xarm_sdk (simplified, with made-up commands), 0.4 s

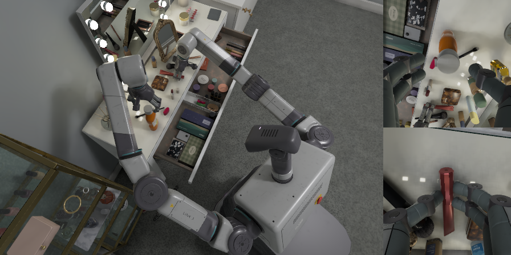R 893 -127 783, 17 11 -98, -52 85 0, 10, tips 0 -13 145, 12 15 146, -12 13 146. L 752 165 979, 0 0 -100, 81 59 0, 57, tips 0 37 145, 12 -37 147, -12 -37 146. Camera 346 321 1727, 26 -28 -92, -69 -72 2
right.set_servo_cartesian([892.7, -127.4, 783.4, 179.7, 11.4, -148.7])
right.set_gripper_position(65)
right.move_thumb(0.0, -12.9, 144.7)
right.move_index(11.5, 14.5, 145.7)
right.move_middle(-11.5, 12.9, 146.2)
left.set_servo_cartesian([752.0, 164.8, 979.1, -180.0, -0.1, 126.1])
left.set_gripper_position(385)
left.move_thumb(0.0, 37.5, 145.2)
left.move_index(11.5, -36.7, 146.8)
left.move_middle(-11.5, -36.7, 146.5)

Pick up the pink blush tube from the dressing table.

right.set_servo_cartesian([892.9, -127.6, 785.3, 179.8, 11.4, -148.7])
right.set_gripper_position(0)
right.move_thumb(0.0, 0.6, 138.8)
right.move_index(11.5, 3.8, 141.9)
right.move_middle(-11.5, 1.8, 141.9)
left.set_servo_cartesian([748.5, 163.3, 979.5, -180.8, 0.0, 125.6])
left.set_gripper_position(372)
left.move_thumb(0.0, 35.1, 145.2)
left.move_index(11.5, -33.9, 146.9)
left.move_middle(-11.5, -33.9, 146.5)
